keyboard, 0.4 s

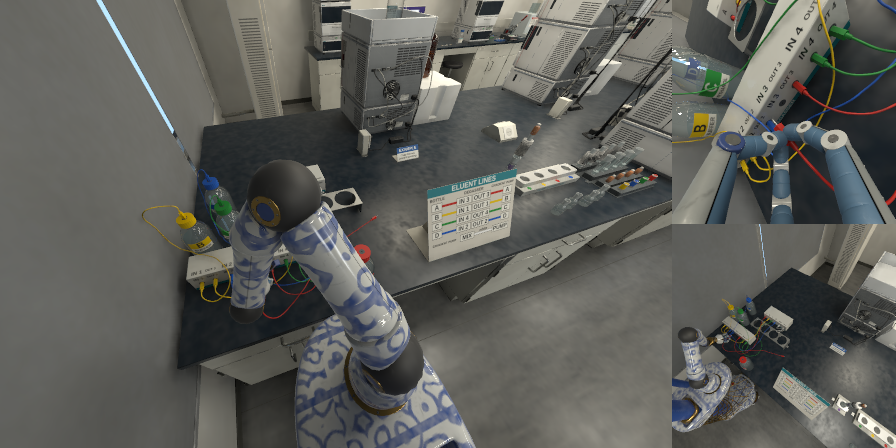R -264 676 359, -26 70 66, 27 71 -65, 1, tips 0 -4 139, 10 2 143, -10 1 143. Base. Camera 796, 0 75 66, 100 0 0

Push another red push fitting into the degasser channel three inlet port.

> a7 f51 w16 z21
